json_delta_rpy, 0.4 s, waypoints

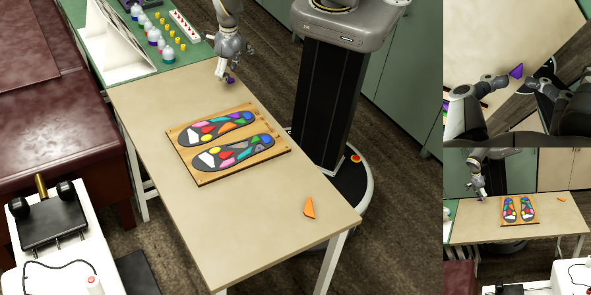R 200 -279 35, -6 -1 -100, -99 -9 6, 29, tips 0 -27 158, 30 124 157, 0 25 160, -30 124 157. Base. Camera 1303 374 986, -59 -37 -72, -52 85 -1

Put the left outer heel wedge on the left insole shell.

{"arm": {"position": {"x": 0.3, "y": 0.3, "z": -26.2}, "rotation": {"roll": 0.0, "pitch": 0.0, "yaw": 0.1}, "thumb": {"thumb_x": 0.0, "thumb_y": -0.3, "thumb_z": 0.3}, "index": {"index_x": 0.0, "index_y": -0.2, "index_z": 0.4}, "middle": {"middle_x": 0.0, "middle_y": 0.1, "middle_z": -0.1}, "ring": {"ring_x": 0.0, "ring_y": 0.1, "ring_z": -0.1}}, "base": {"forward": 0.1, "left": 0.0, "turn_left": 0.0}}
